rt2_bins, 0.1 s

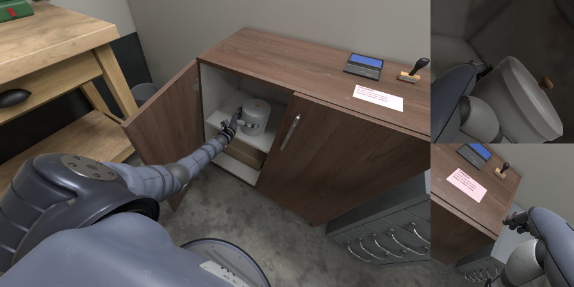R 520 -236 969, 0 0 -100, 100 0 0, 96, tips 15 -12 123, 21 106 124, 4 106 125, -13 107 122, -28 104 102. L 740 251 535, 75 -66 1, -66 -75 -2, 96, tips 17 15 120, 21 -118 116, 4 -118 118, -13 -117 115, -28 -110 99. Camera 112 42 1123, 51 35 -78, 56 -83 0

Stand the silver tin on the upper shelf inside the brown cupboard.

0 128 128 128 128 128 128 0 128 128 128 128 128 128 128 128 128 128 128 128 128 128 128 128 128 128 128 128 128 0 129 134 126 128 126 126 128 126 127 128 127 127 128 128 128
